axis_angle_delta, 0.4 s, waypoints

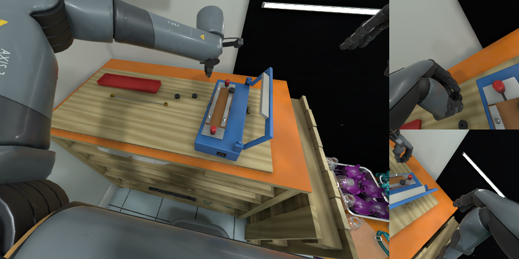R 522 -303 321, 0 0 -100, 97 26 0, 96, tips 17 -13 122, 29 106 123, 6 107 125, -18 107 121. L 688 65 139, 0 1 -100, -99 -17 0, 15, tips 16 -30 123, 25 -62 125, 6 -62 124, -13 -42 57. Base. Camera 123 14 482, 59 12 -80, 19 -98 0

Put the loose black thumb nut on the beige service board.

right position: 0.0 0.0 0.0; thumb: 0.0 0.0 0.0; index: 0.0 0.0 0.0; middle: 0.0 0.0 0.0; ring: 0.0 0.0 0.0
left position: 2.7 2.8 -2.9; rotation: -0.01 0.00 -1.00 36.7; gripper: 0.1; thumb: 0.2 -1.8 -0.6; index: -0.1 1.1 -0.3; middle: 0.0 0.7 -0.4; ring: 0.0 0.1 0.0
base: 0.0 0.0 0.0
